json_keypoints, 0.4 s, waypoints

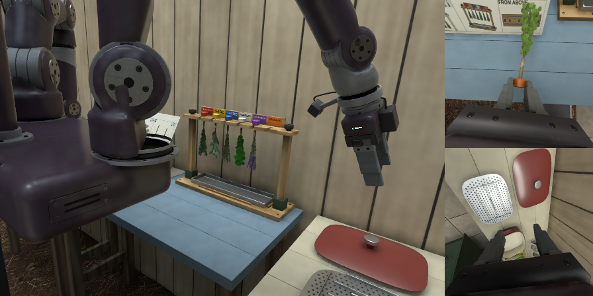R 363 -489 1121, 31 -31 -90, 95 0 32, 60. L 319 374 945, 45 4 -89, -13 -99 -11, 25. Base. Camera -201 -537 1277, 79 56 -26, 59 -81 5
{"right": {"points": [326.4, -451.6, 1228.9, 325.1, -488.6, 1107.9, 400.9, -488.7, 1133.6]}, "left": {"points": [264.8, 369.1, 1052.4, 316.3, 351.7, 943.1, 322.0, 395.7, 947.9]}, "base": [0.0, 0.0, 0.000]}

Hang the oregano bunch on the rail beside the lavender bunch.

{"right": {"points": [326.7, -452.7, 1228.6, 325.6, -489.6, 1107.6, 401.3, -489.6, 1133.4]}, "left": {"points": [303.8, 276.7, 1104.4, 361.7, 266.2, 998.1, 381.9, 294.4, 1013.0]}}
